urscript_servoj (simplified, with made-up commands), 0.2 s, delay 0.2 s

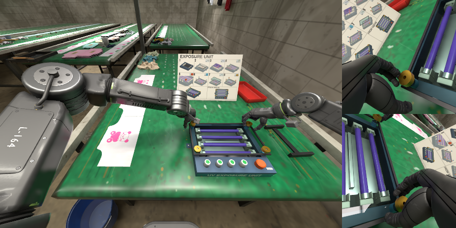R joints 86 81 -86 98 109 -57 -34, 498 -372 74, 0 0 -100, 71 71 0, 33, tips 14 16 105, 20 60 106, 6 65 106, -8 34 55, -18 33 50. L joints 108 12 -112 99 70 -49 65, 514 -84 73, 1 0 -100, -82 57 -1, 36, tips 10 -14 105, 19 -65 106, 5 -61 105, -8 -34 55, -18 -33 50. Torso joints 598. Base. Head 0 42. Camera 137 1 475, 74 0 -67, 0 -100 0
right: servoj([1.4954, 1.4086, -1.5044, 1.7068, 1.9002, -0.9990, -0.5919])
right: rq_move(149)
right: set_thumb([0.014, 0.016, 0.105])
right: set_index([0.020, 0.060, 0.106])
right: set_middle([0.006, 0.065, 0.106])
right: set_ring([-0.008, 0.034, 0.055])
right: set_little([-0.018, 0.033, 0.050])
left: servoj([1.8805, 0.2159, -1.9491, 1.7249, 1.2143, -0.8490, 1.1273])
left: rq_move(141)
left: set_thumb([0.010, -0.014, 0.105])
left: set_index([0.019, -0.065, 0.106])
left: set_middle([0.005, -0.061, 0.105])
left: set_ring([-0.008, -0.034, 0.055])
left: set_little([-0.018, -0.033, 0.050])
set_torso([0.598])
set_base([0.000, 0.000, 0.0000])
set_head([0.0006, 0.7316])

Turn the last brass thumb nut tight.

right: servoj([1.4986, 1.2868, -1.4994, 1.5374, 1.9150, -1.0242, -0.6390])
right: rq_move(161)
right: set_thumb([0.013, 0.018, 0.105])
right: set_index([0.020, 0.059, 0.105])
right: set_middle([0.005, 0.059, 0.105])
left: servoj([1.8678, 0.0946, -1.9364, 1.6068, 1.2581, -0.8511, 1.1146])
left: rq_move(164)
left: set_thumb([0.013, -0.018, 0.105])
left: set_index([0.020, -0.058, 0.105])
left: set_middle([0.005, -0.059, 0.106])
set_base([0.000, 0.000, -0.0023])
set_head([-0.0017, 0.7315])
